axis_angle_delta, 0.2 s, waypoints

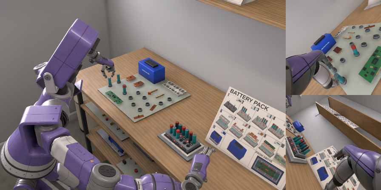R 657 -246 151, 56 48 -67, 21 71 68, 96, tips 15 -12 123, 21 106 124, 4 106 125, -13 107 122. L 251 609 88, 0 0 -100, -98 -21 0, 13, tips 15 -27 124, 15 -66 126, 6 -43 74, -10 -40 66. Base. Camera 367 -1087 1105, 4 82 -57, 100 -8 -3

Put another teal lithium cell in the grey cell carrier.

right position: 0.0 0.0 0.0; thumb: 0.0 0.0 0.0; index: 0.0 0.0 0.0; middle: 0.0 0.0 0.0; ring: 0.0 0.0 0.0
left position: 0.2 -0.1 -1.3; rotation: 0.84 -0.27 0.46 0.1; gripper: 0.5; thumb: 0.0 -0.5 0.0; index: 0.0 0.7 0.0; middle: 0.0 0.0 0.0; ring: 0.0 0.0 0.0
base: 0.0 0.0 0.0
